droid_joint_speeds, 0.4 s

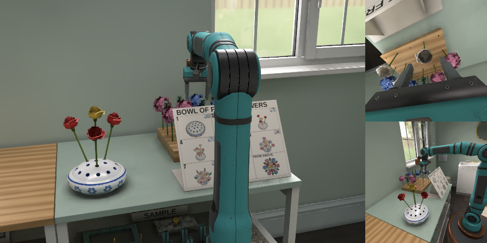R joints -6 -6 98 1 76 0, 656 67 1032, 19 3 -98, -11 99 1, 68. Base. Camera -901 122 1423, 95 0 -30, 0 -100 -1

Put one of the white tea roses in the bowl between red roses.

[0.00, 0.00, 0.01, -0.01, -0.02, 0.01, 0.38, 0.000, 0.000, 0.000]
